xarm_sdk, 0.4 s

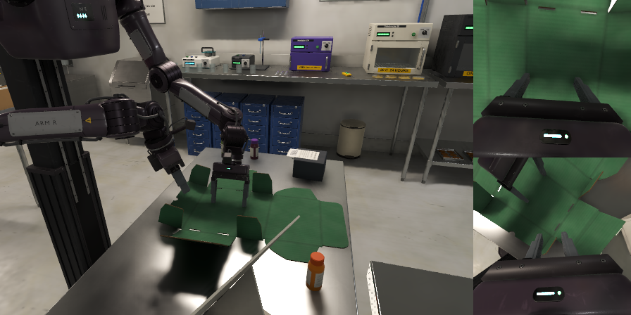R 391 -95 143, 27 17 -95, 67 -74 6, 38. L 477 43 18, 1 -38 -93, -100 -3 0, 91. Base. Camera 718 -722 544, -24 87 -42, 96 26 -1
right.set_servo_cartesian([390.5, -94.7, 143.1, 176.6, -18.4, 43.2])
right.set_gripper_position(291)
left.set_servo_cartesian([476.7, 42.7, 17.5, -179.9, -22.1, -88.4])
left.set_gripper_position(701)
base.move(0.0, 0.0, 0.0)

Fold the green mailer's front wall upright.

right.set_servo_cartesian([351.3, -57.7, 114.7, 164.3, -8.1, 69.8])
right.set_gripper_position(713)
left.set_servo_cartesian([472.8, 40.8, 7.9, -180.0, -22.1, -88.5])
left.set_gripper_position(703)
base.move(0.0, 0.1, 0.0)
